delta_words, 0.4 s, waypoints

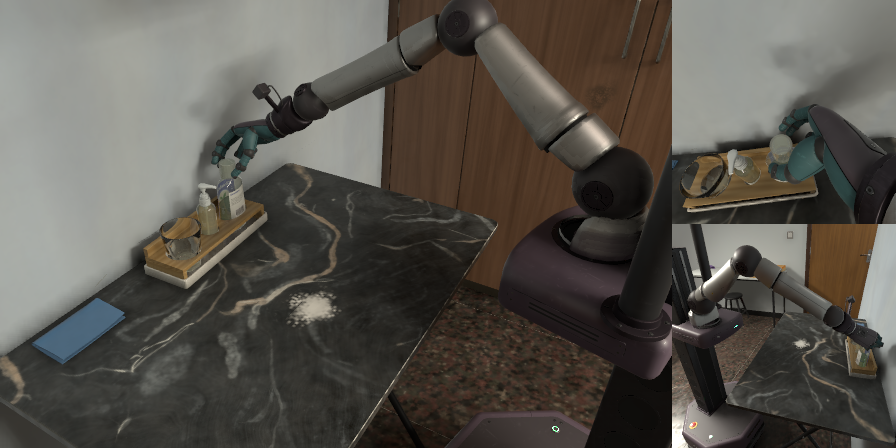R -239 575 1118, -52 75 -42, -63 -1 77, 54, tips 15 12 124, 24 81 125, 6 81 126, -10 40 65, -21 39 58. Base. Camera 1483, 0 54 84, 100 0 0

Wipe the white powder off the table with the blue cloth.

R right 7 up 49 near 6 tipaway 4 ccw 4 tipright 1 open 1t500500500i500500500m500501500r500500501l500501501 B500500500
